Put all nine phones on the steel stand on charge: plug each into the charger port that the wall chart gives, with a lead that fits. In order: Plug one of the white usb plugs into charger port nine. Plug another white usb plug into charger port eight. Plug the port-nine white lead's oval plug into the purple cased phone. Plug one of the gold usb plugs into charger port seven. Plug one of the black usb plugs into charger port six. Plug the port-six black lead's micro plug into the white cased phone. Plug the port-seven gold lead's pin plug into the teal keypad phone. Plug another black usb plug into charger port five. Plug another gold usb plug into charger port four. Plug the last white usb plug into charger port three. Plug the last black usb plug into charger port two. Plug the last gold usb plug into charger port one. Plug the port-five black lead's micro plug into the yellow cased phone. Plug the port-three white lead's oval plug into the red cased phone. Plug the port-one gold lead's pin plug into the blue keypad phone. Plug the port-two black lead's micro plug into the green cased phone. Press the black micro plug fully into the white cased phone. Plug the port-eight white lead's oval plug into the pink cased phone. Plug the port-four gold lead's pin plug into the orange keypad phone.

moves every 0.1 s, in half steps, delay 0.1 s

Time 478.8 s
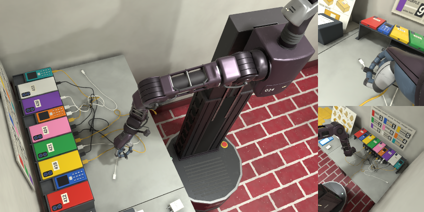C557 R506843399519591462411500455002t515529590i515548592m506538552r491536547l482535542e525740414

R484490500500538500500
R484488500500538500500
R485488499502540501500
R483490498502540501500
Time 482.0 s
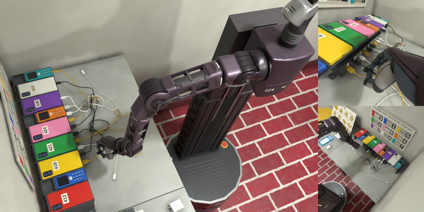C557 R480835398464591478447500585002t515529590i515548592m506538552r491536547l482535542e526735408

R512500507 B501494501
R515498510 B501492502
R518498512 B501491502
R519498515 B501490502
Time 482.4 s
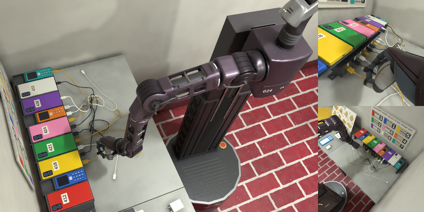C557 R480835398464591478448499585002t515529590i515548592m506538552r491536547l482535542e523735406

R523498517500502500500 B501489502
R525500516 B502487502
R527500517 B502486503
R527500517 B502486503
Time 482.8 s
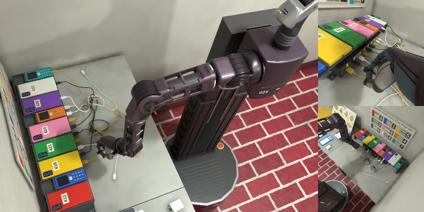C557 R480835398464591478448500585002t515529590i515548592m506538552r491536547l482535542e519733404

R530498521500502500500 B502485503
R531498522 B502484503
R531498522 B502484503
R531500522500502500500 B502484503
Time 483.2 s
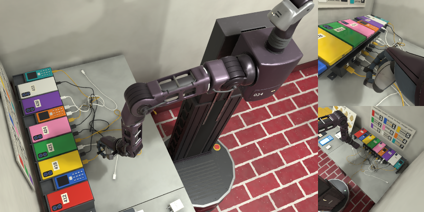C557 R481835398464591478448500585002t515529590i515548592m506538552r491536547l482535542e514732400

R531500522 B502484503
R531498522 B502484504
R531498522500502500500 B502484504
R532500521 B502484503
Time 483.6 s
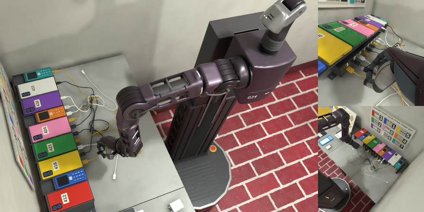C557 R481835398464590478448500585002t515529590i515548592m506538552r491536547l482535542e508732396

R530500520 B502484503
R529498522 B502484503
R527498521500502500500 B501486503
R527500518 B501487502
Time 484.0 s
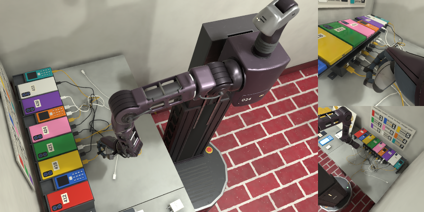C557 R481835398464590478447500585002t515529590i515548592m506538552r491536547l482535542e502732392

R525500517 B502488502
R523498516 B502488502
R522498513 B501489502
R517500510500502500500 B501491502
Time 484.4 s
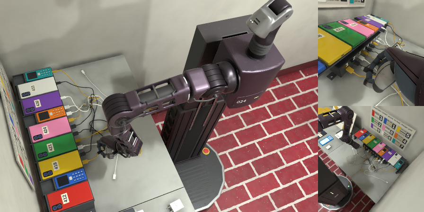C557 R481835399464590478448500585002t515529590i515548592m506538552r491536547l482535542e497733389

R516500512 B501493502
R515498509 B501494501
R512498507 B500495501
R507500504 B500496501
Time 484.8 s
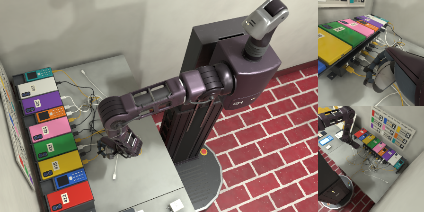C557 R481835399464590478448500585002t515529590i515548592m506538552r491536547l482535542e495734387

R505500503
hold
hold
Rt502506498
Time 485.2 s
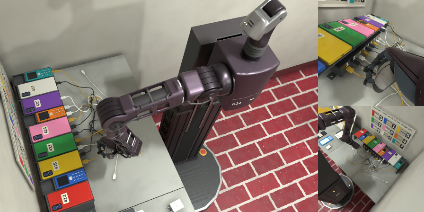C557 R481836399464591478448500585002t515529590i515548592m506538552r491536547l482535542e494734386

hold
hold
hold
R490502496502504497500
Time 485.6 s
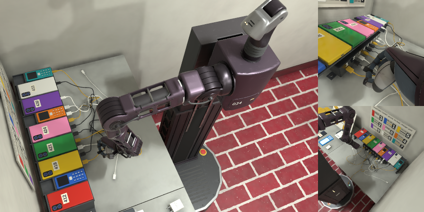C557 R481835399464591478448500585002t516529591i515548592m506538552r491536547l482535542e494734386

R475506492506510494500
R460510485509514489500
R455508482510514487500
R458504481506512490500t500506497
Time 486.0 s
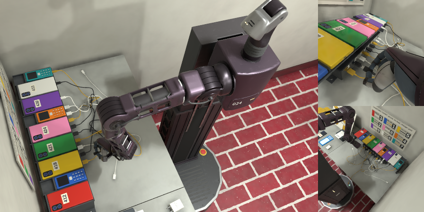C557 R476837398466593483453499588002t516529591i515548592m506538552r491536547l482535542e494733386

R465500484504508493500t500505497
R477500488
R485498493
R495498497
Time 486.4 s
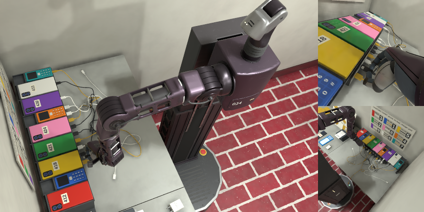C557 R468838394471595489458498591002t516528590i515548592m506538552r491536547l482535542e494732386

hold
hold
hold
hold
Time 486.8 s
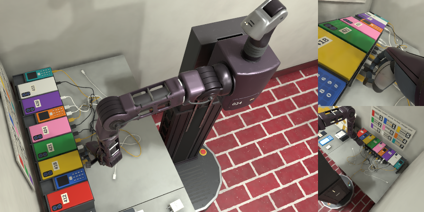C557 R467838394471595489458498591002t516528590i516548592m506538552r491536547l482535542e494732386

hold
hold
hold
R498500499502504501500
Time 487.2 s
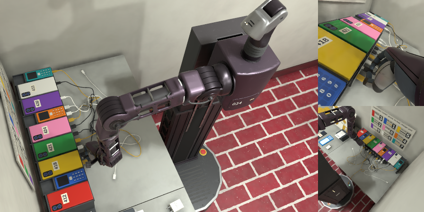C557 R467838394471595489458498591002t516528590i516548592m506538552r491536547l482535542e494732386

R497502498503506502500
R495500497
R495498497
R495498497
